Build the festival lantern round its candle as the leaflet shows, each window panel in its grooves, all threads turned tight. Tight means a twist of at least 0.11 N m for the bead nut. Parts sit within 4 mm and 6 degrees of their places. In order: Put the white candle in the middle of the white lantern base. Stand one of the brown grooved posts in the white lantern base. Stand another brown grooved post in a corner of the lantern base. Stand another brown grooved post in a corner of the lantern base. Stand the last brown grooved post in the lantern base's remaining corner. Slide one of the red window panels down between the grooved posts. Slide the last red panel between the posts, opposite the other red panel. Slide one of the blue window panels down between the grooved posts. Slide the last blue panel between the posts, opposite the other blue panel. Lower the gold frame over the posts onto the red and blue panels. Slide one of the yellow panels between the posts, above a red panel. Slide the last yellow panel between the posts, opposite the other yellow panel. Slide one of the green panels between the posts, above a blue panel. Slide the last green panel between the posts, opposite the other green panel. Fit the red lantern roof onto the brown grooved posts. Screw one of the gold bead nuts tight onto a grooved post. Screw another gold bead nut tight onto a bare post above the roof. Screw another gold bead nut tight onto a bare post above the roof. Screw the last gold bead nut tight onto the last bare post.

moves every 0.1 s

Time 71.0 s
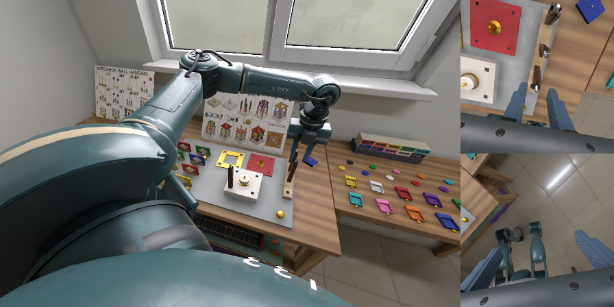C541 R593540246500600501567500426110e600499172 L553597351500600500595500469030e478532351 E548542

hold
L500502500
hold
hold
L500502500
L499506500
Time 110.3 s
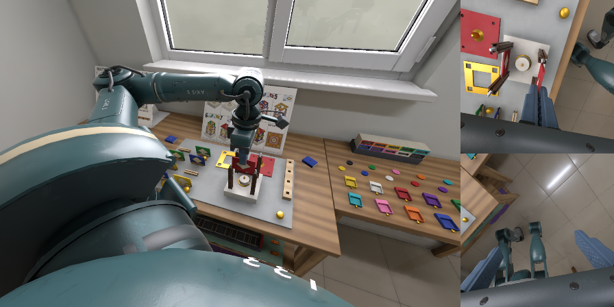C541 R593541246500600501567500426110e600499172 L506589337500600501469501405002e432540347 E548542

L500503500
L500502500
hold
hold
hold
L500505500
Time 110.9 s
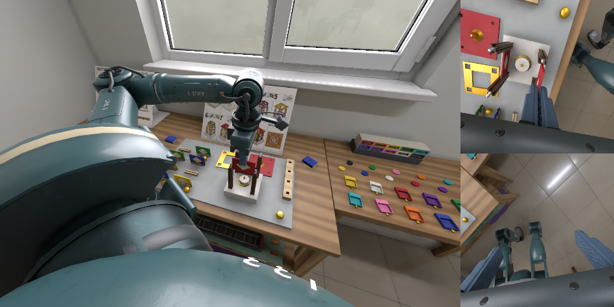C541 R593541246500600501567500426110e600499172 L506590337500600501469501405002e432540347 E548542

L500513500
L500524500
L501533500
L501538500
L500538500500499499500
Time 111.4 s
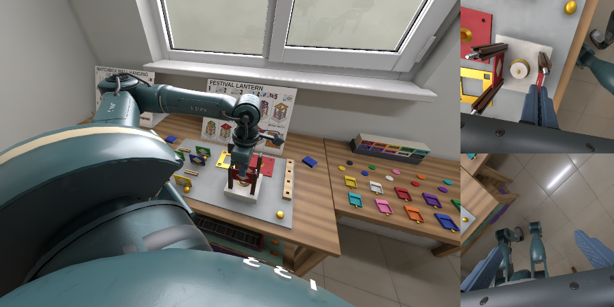C541 R593541246500600501567500426110e600499172 L506604338500600501469501405002e432544347 E548542

L500531500
L500523500e503502501
L500513500
L500505500
L500502500
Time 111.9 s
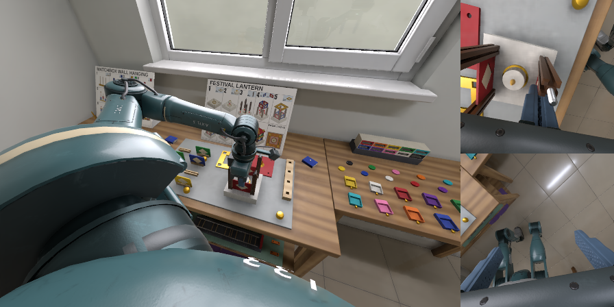C541 R593541246500600501567500426110e600499172 L506615338501600501469501405002e433546347 E548542

hold
hold
L500501500499500500514
hold
hold
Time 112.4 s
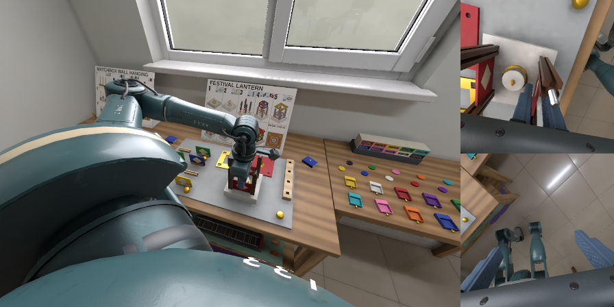C541 R593541246500600501567500426110e600499172 L506615338501600500469500405016e433546347 E548542

hold
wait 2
L500495500
L500488500
L500477500
L500468500
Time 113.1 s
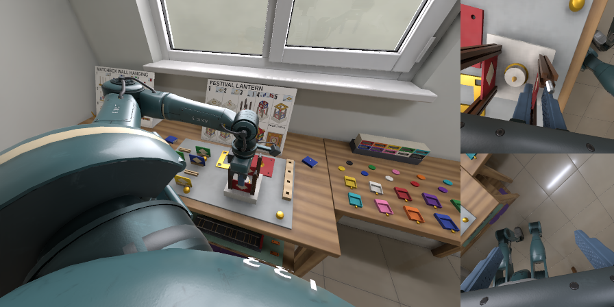C541 R593541246500600501567500426110e600499172 L506610338501600500469500405016e432545347 E548542

L500463500
L499461501
L495463505
L490469510
L480481518
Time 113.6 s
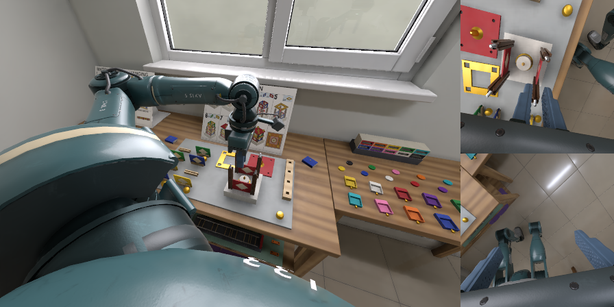C541 R593541246500600501567500426110e600499172 L504590340501600500469500405016e429541345 E548542

L470492526
L464504532
L462515534
L461525535
L460532535
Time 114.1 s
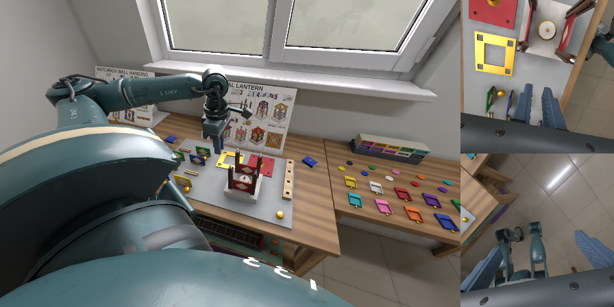C541 R593541246500600501567500426110e600499172 L485594356501600499469500405016e412542335 E548542

L460534536
L461534535e487502488
Re500502500 L464532532e491504491
L467529529
L476521522
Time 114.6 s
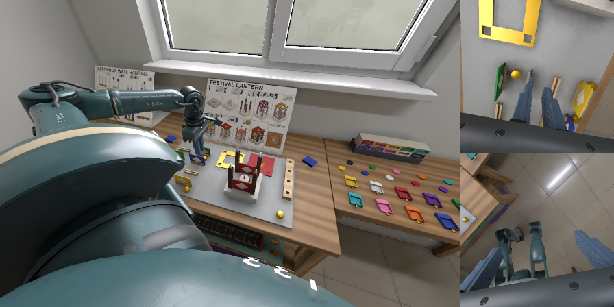C541 R593541246500600501567500426110e600499172 L464611375501600499469500405016e406542329 E548542

L485513513
L494505506
hold
hold
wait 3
L501500500
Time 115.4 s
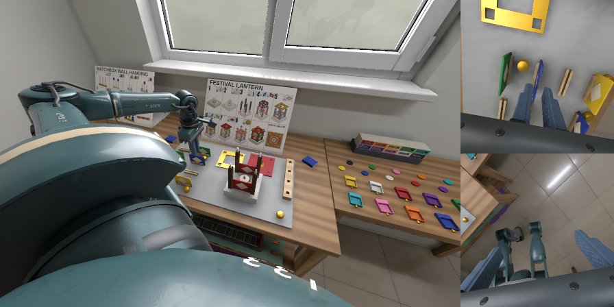C541 R593541246500600501567500426110e600499172 L460615378500600500469500405016e406542329 E548542

hold
hold
hold
L500504500
L500509500
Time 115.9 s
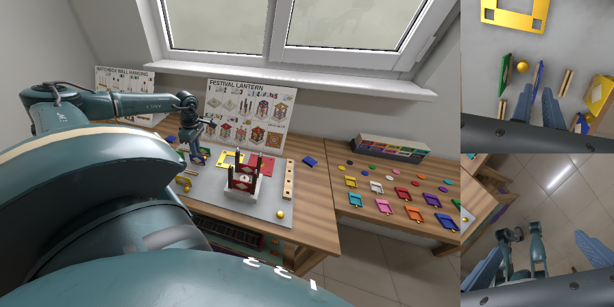C541 R593541246500600501567500426110e600499172 L460616378501600500469500405016e406542329 E548542

L500514500500501501500
L500517500
L500514500
L499508500501500500484
hold
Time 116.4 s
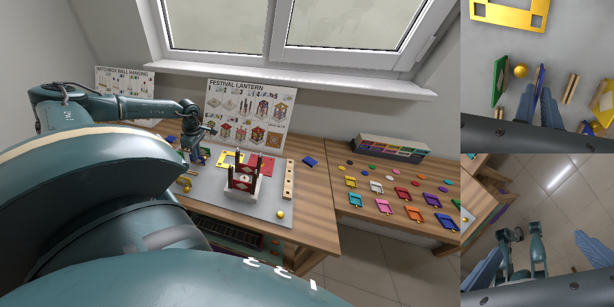C541 R593541246500600501567500426110e600499172 L460623378500600500468500405007e408542331 E548542

L500501500
L500501500
hold
hold
L500496500
L500490500
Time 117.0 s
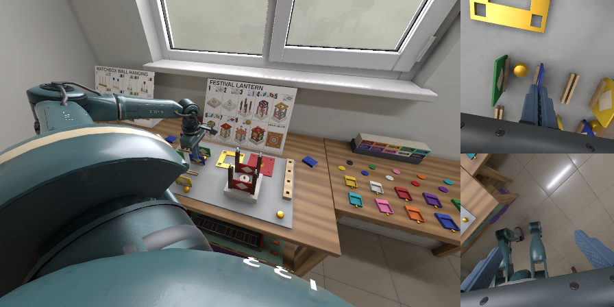C541 R593541246500600501567500426110e600499172 L460622378499600501468500405002e407542330 E548542

L500480500
L501471499500499500500
L506465497500495500500
L512463493499490500500
L524462486499482500500
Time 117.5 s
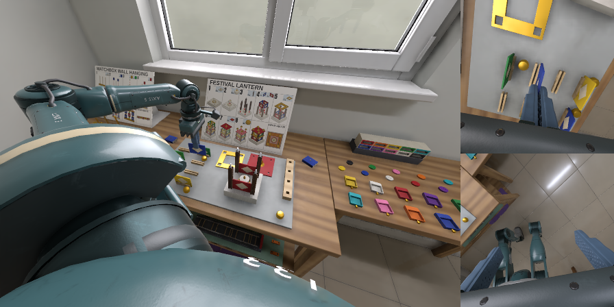C541 R593541246500600501567500426110e600499172 L462606377500600500476500403002e405542328 E548542

L535462480500474500500
L542462476500469500500
L546462473500465500500
L546463472500464500500
L546465473499464500500e533493523
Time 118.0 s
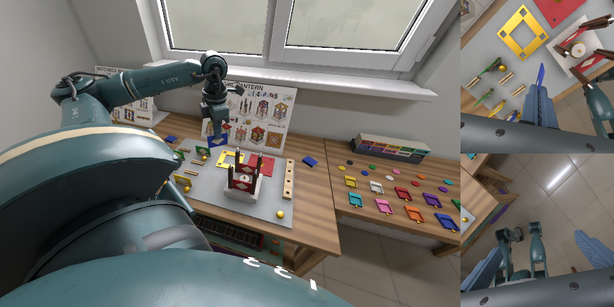C541 R593541246500600501567500426110e600499172 L488583362500600501540501409002e415541337 E548542

Re500497499 L546472473499464500500e536489523
L546480473500464500500e539488521
L546488473500464500500
L544496474500465499500
L537503478500470499500
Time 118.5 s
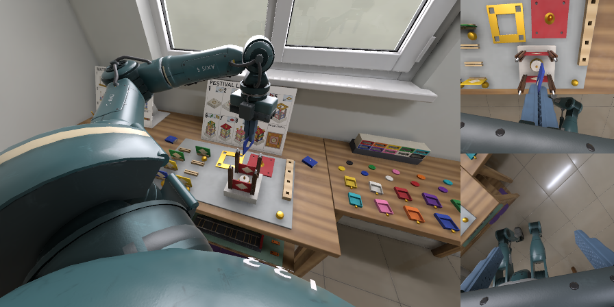C541 R593541246500600501567500426110e600499172 L512576347500600501588500452002e437536349 E548542

L529508483499477499500
L517517490499486500500
L507523496500494500500
L502516499
hold
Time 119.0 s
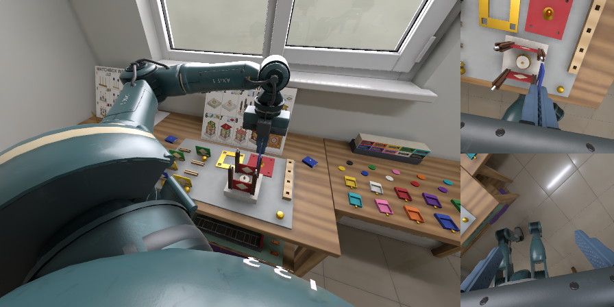C541 R593541246500600501567500426110e600499172 L519584344500600500595500469002e445538351 E548542

hold
L500500500
hold
hold
L499500500
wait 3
L500502500
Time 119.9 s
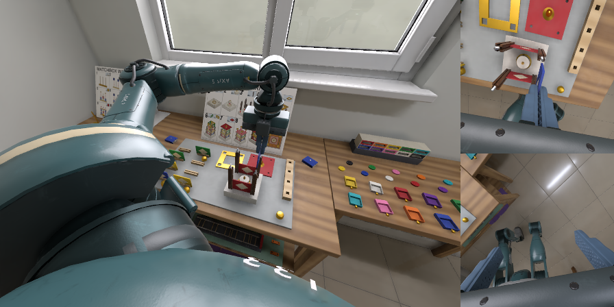C541 R593541246500600501567500426110e600499172 L519584344500600500595500469002e445538351 E548542

L500504500
L500505500
L500505500
L500505500
L499505500
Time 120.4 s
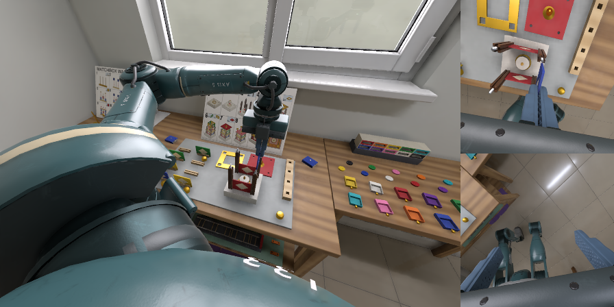C541 R593541246500600501567500426110e600499172 L519586344500600500595500469002e444539351 E548542

L499505500
L500505501
L500506501
L500506500
L500504499
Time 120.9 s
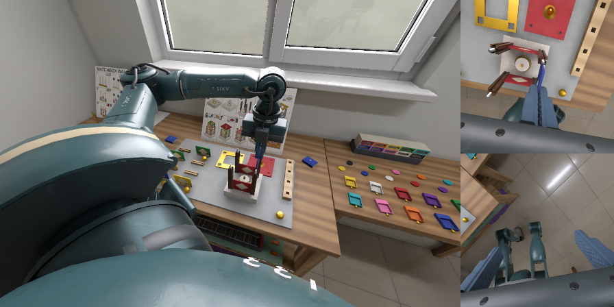C541 R593541246500600501567500426110e600499172 L519589344500600500595500469002e444540351 E548542

hold
hold
hold
L500506500
L500513500
L500524500
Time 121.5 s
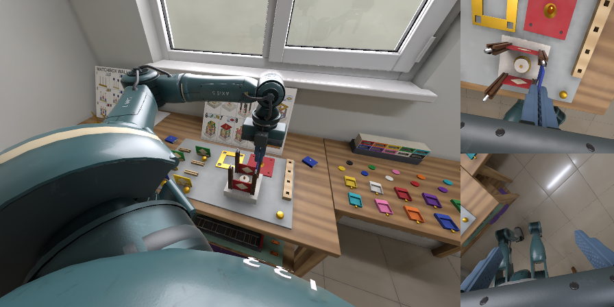C541 R593541246500600501567500426110e600499172 L519594344500600500595500469002e444541351 E548542

L500534500
L500538500e501509500
L501537500500499499500e502508500
L501531500e502508500
L500524500e502507500
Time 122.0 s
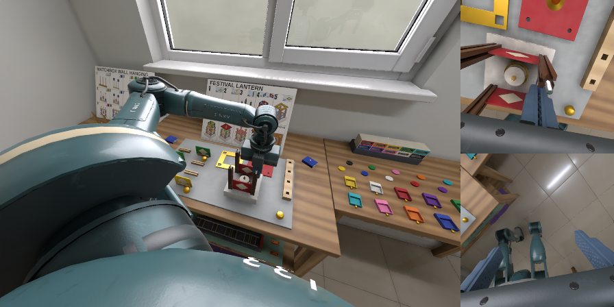C541 R593541246500600501567500426110e600499172 L519613344500600500595500469002e445546351 E548542

L500514500
L500506500
hold
hold
L500500500
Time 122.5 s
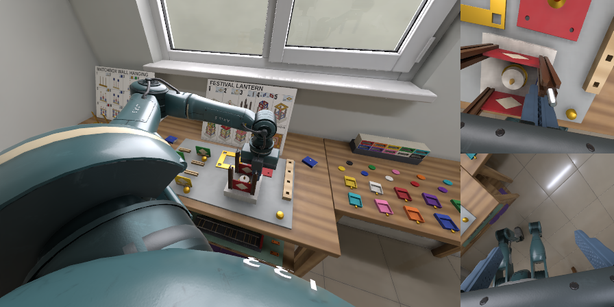C541 R593541246500600501567500426110e600499172 L519615344500600500595500469002e445547351 E548542

hold
hold
hold
L500500500500500500514
hold
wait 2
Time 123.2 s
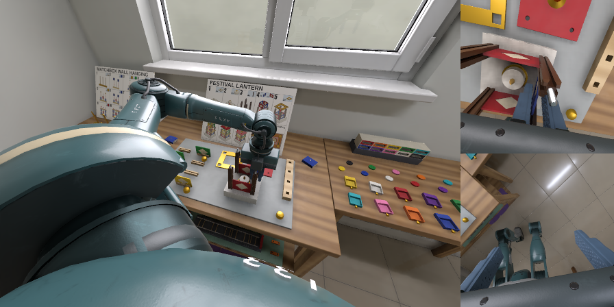C541 R593541246500600501567500426110e600499172 L519615344500600500595500469016e445547351 E548542

hold
hold
L500495500
L500488501
L498477501500501500500
L494467501500503500500
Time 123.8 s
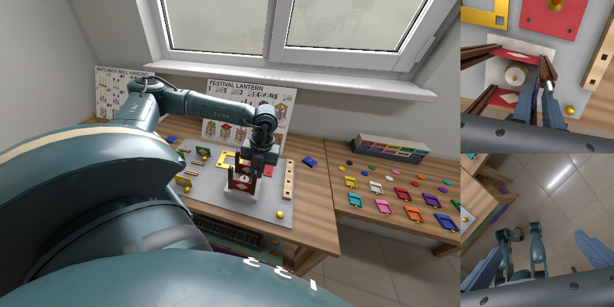C541 R593541246500600501567500426110e600499172 L518609344501600500595500469016e444545351 E548542

L482459503500509500500
L469456505500515501500
L455462507500522501500
L444472509500528500500
L439489509500530500500
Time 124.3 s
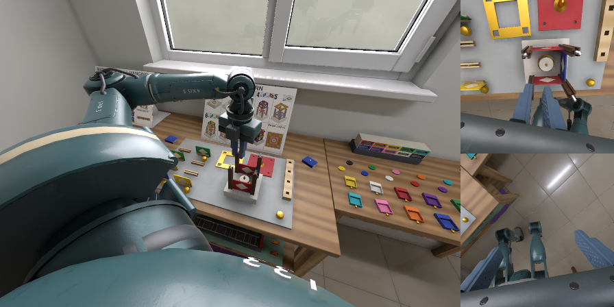C541 R593541246500600501567500426110e600499172 L499589347501600501580500439016e424541343 E548542

L437505509500531501500
L438519509500531501500
Re500500499 L439526510500531501500e455505452
L439527510500530501500e463506452
L439527509500530500500
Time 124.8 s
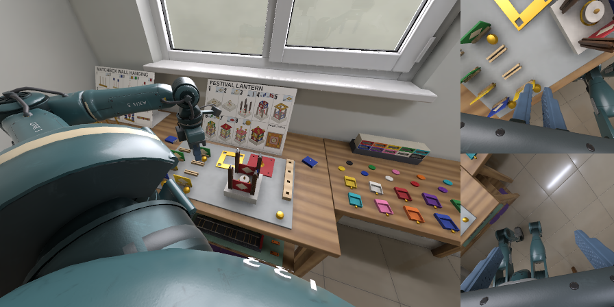C541 R593541246500600501567500426110e600499172 L468597351501600501539500408016e397543318 E548542

L438528509500531500500
L439528510500531501500
L443526509500529501500e486497468
L448523508500526500500e490499474
L463516506500519500500e494500485
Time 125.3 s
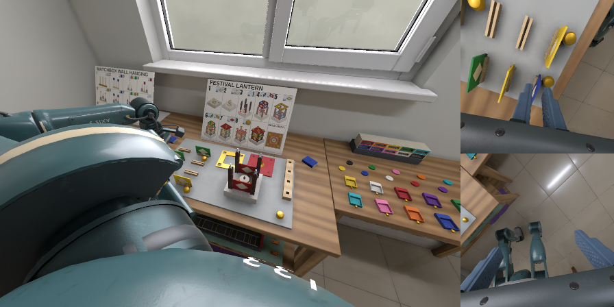C541 R593541246500600501567500426110e600499172 L433613356501600500480500402016e388542298 E548542

L477510504500512500500e497500493
L490504502501506501500
L498501500
L501500500500500500500
L500500500
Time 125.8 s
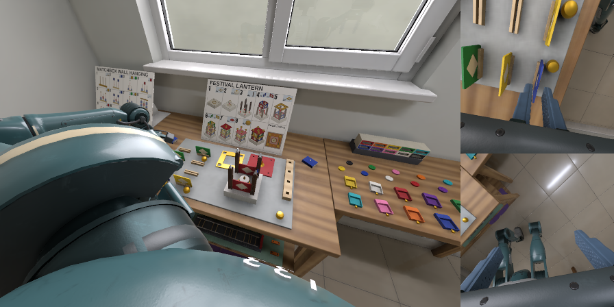C541 R593541246500600501567500426110e600499172 L427616357500600501469501405016e387542296 E548542

hold
L500500500
L500504500
L500509500
L500514500
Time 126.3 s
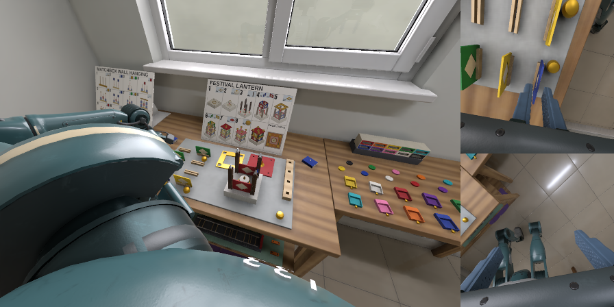C541 R593541246500600501567500426110e600499172 L426618357500600500469500405016e387542296 E548542

L501518500
L500514500
L500508500e501504501
hold
hold
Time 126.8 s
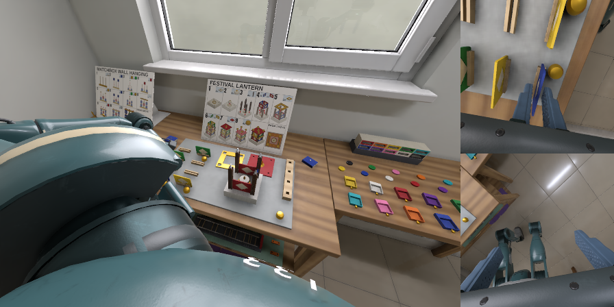C541 R593541246500600501567500426110e600499172 L427624357500600500469500405016e388543298 E548542

hold
L500500499500501500484
L500501500
hold
hold
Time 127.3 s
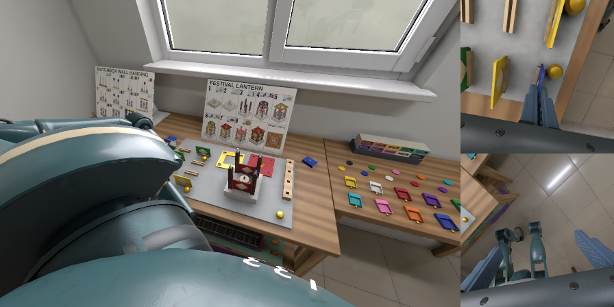C541 R593541246500600501567500426110e600499172 L427624357500600500468500405002e388543298 E548542

hold
hold
L500496500
L500491500
L500482500
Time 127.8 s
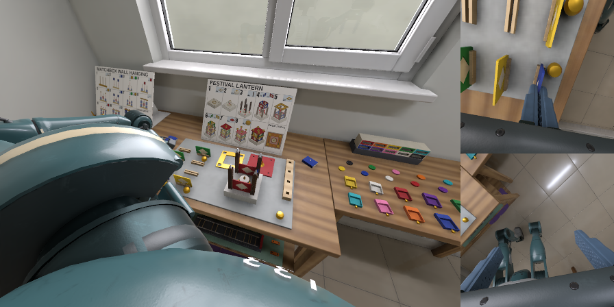C541 R593541246500600501567500426110e600499172 L427621357500600500468500405002e388543298 E548542

L501474500501499500500
L507468499500495500500e498500495
L515466498500490500500
L530466497500482500500
L543467496499474500500
